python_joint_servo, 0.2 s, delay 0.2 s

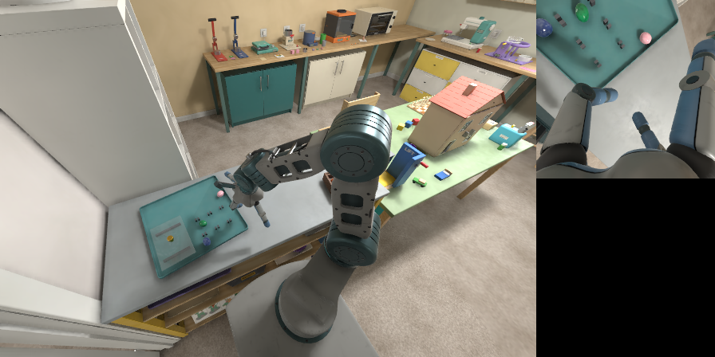R joints 67 -107 9 130 16 25 105, 455 13 929, 37 -1 -93, 25 -96 11, 42, tips 0 -31 158, 124 0 138, 0 30 157, -124 0 138. Torso joints 595. Base. Head -25 49. Camera 11 129 1564, 60 -28 -75, -43 -91 0
arm.servo_j([1.178, -1.874, 0.149, 2.265, 0.274, 0.428, 1.836])
arm.gripper.move(0.042)
arm.move_thumb(0.000, -0.031, 0.158)
arm.move_index(0.124, 0.000, 0.138)
arm.move_middle(0.000, 0.030, 0.157)
arm.move_ring(-0.124, 0.000, 0.138)
torso.move(0.595)
base.move(0.000, 0.000, 0.000)
head.move(-0.439, 0.849)

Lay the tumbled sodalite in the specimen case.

arm.servo_j([0.959, -1.832, 0.308, 2.069, 0.189, 0.629, 2.082])
